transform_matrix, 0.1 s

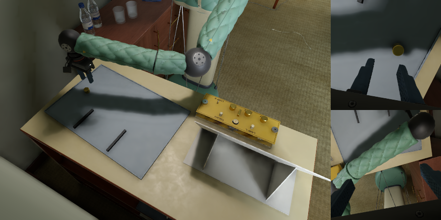R 736 -84 1364, 0 0 -100, 0 -100 0, 110. L 784 -218 928, 0 1 -100, 7 -100 -1, 39. Camera 1184 457 1660, -49 -30 -82, -53 85 1
right matrix: 1.000 0.000 -0.002 0.736 0.000 -1.000 0.000 -0.084 -0.002 0.000 -1.000 1.364; gripper: 0.110
left matrix: 0.998 0.066 0.000 0.784 0.066 -0.998 0.009 -0.218 0.000 -0.009 -1.000 0.928; gripper: 0.039

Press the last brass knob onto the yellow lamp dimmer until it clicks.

right matrix: 1.000 0.000 -0.002 0.736 0.000 -1.000 -0.001 -0.083 -0.002 0.001 -1.000 1.364
left matrix: 0.998 0.065 0.007 0.794 0.065 -0.998 0.003 -0.242 0.007 -0.003 -1.000 0.915
